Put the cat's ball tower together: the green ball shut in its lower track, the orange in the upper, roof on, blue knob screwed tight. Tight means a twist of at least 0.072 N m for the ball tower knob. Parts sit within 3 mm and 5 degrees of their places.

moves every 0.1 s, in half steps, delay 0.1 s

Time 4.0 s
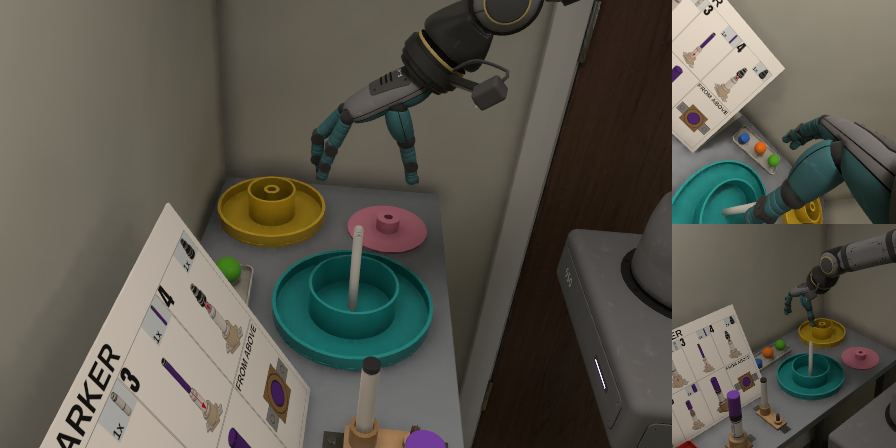C536 R512590394500600500400500501072t513497605i518581606m503582605e609513390

R414534548500452500500t500506500i500498500m500497500
R408536552500450503500t500509500i500495500m500497500
R408536552500448503500t500502500i500499500m500498500
R408538552500448503500t500504500i500496500m500495500
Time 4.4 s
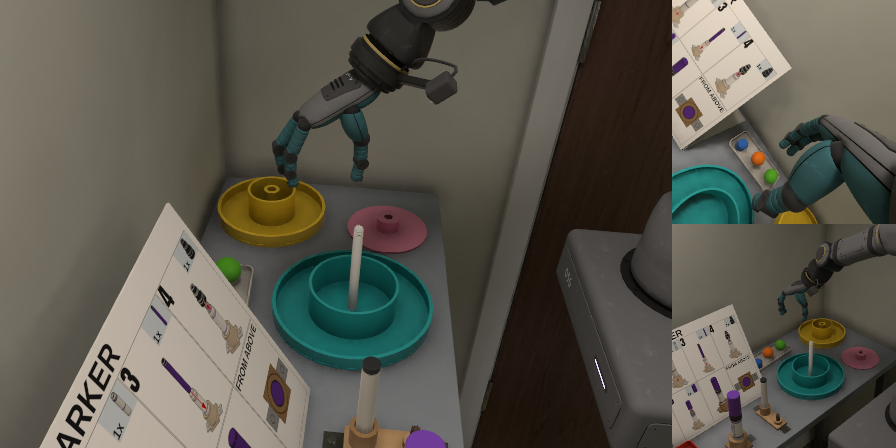C536 R502594400501600500402501480057t513505605i518575606m503575605e595515391

R411538548500446503500t500501500i500501500m500498500
R415538547500448503500t500512499i500493500m500497500
R422542545499448502500t500501500i500499500m500498500
R429546540499450502500t500506500i500496500m500497500
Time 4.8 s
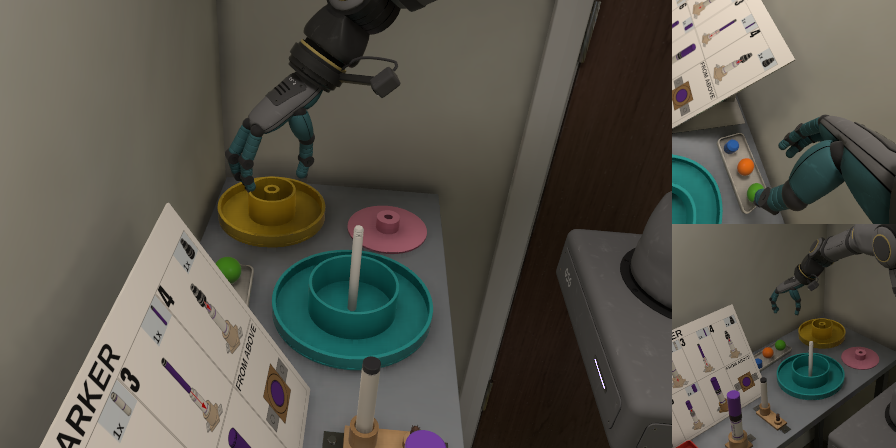C536 R486600409501600500413501451046t513512604i518570606m503571605e572525397

R437556536499454502500t500495500i500501500m500499500
R443566531499460502500
R452588527499472502500
R460608524
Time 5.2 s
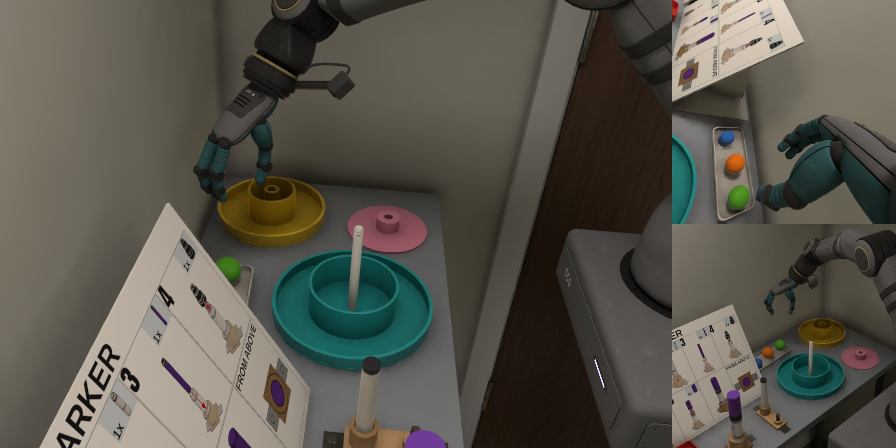C536 R478608414501600500425501433046t513511604i518570606m503570605e562535403

R470620517
R483616512
R491598505
R497574503502500501500
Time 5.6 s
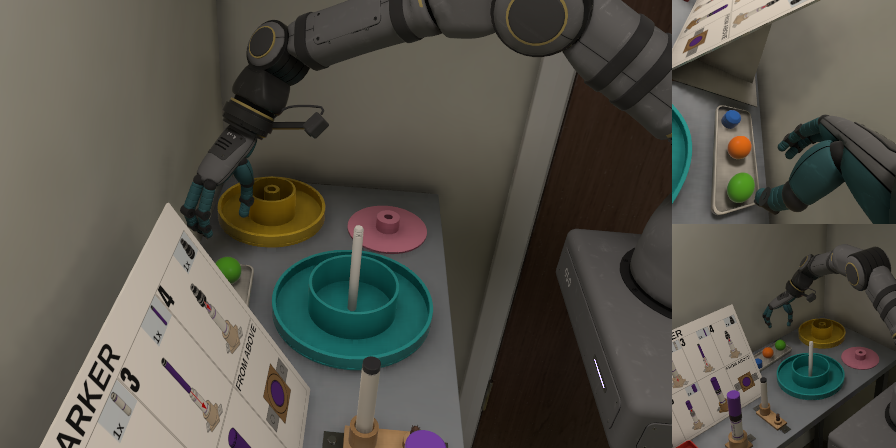C536 R472626417501600499430500428048t513509604i518570606m503570605e553550409

R499544502
R500522500
hold
hold
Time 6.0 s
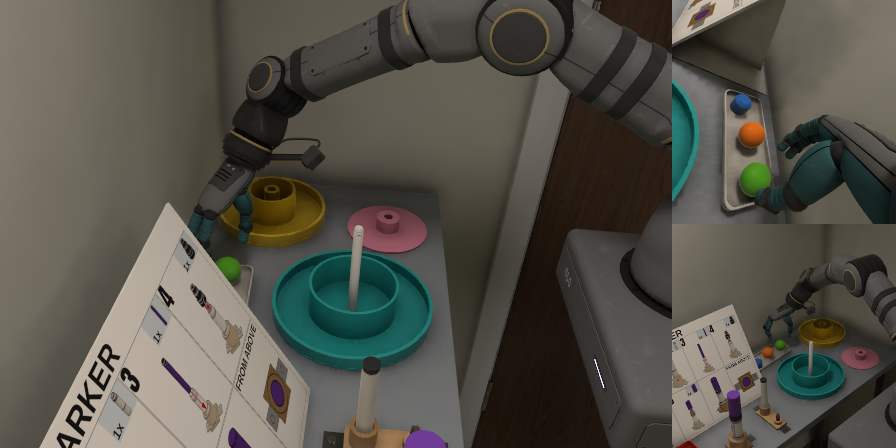C536 R472634417500600500430500428048t513509604i518570606m503570605e552553409

hold
hold
R502514501
R502528501
R503540500
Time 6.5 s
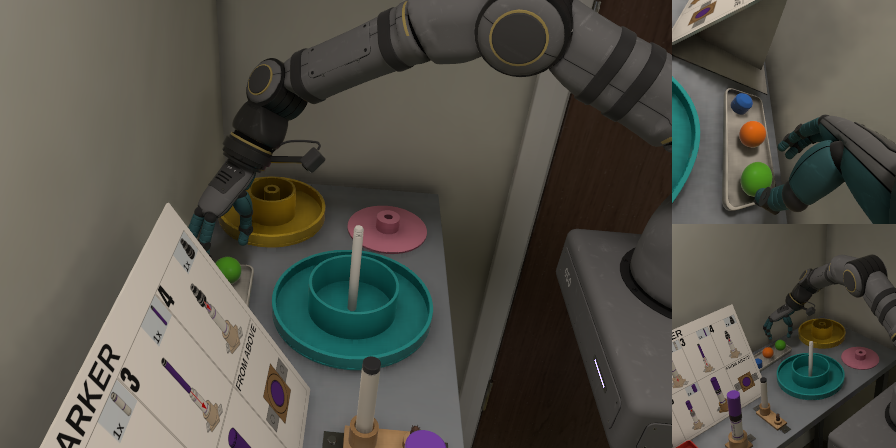C536 R472635417500600500430500428048t513509604i518570606m503570605e552553410

R502542501
R503536500
R502528501t500503500i500498500m500497500
R500518500t500505500i500496500m500495500
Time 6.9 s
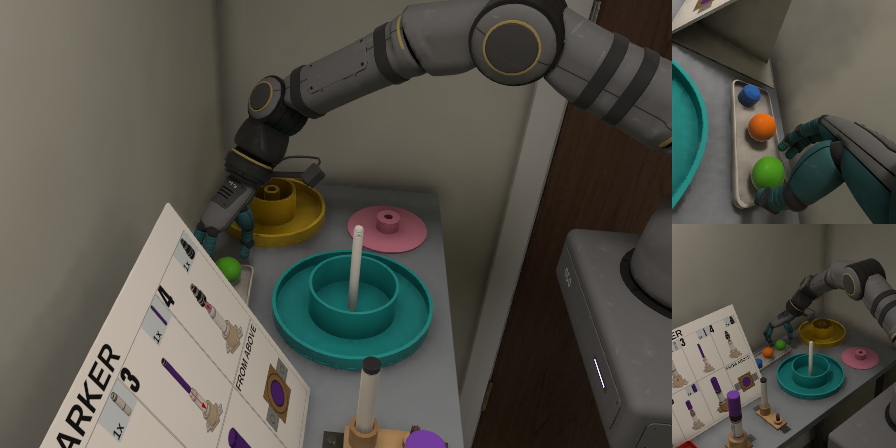C536 R472640417500600500430500428048t513509604i518570606m503570605e551556410

R500512500t500505500m500495500
Rt500505500i500495500m500495500
Rt500504500i500495500m500495500
Rt500504500i500494500m500495500
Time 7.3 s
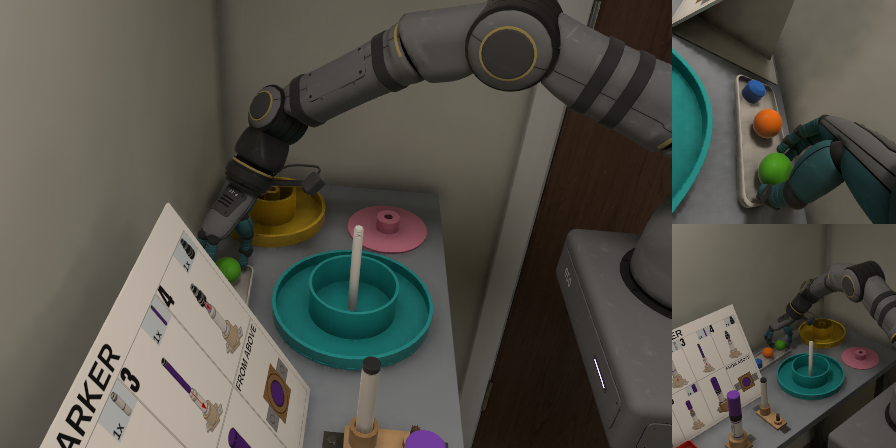C536 R472643417500600500430500428038t513514604i518565606m504564605e550557411

Rt500504500i500494500m500495500
Rt500499500i500498500m500499500
Rt500505499i500496499m500498499
Rt501511498i500494498m500497498
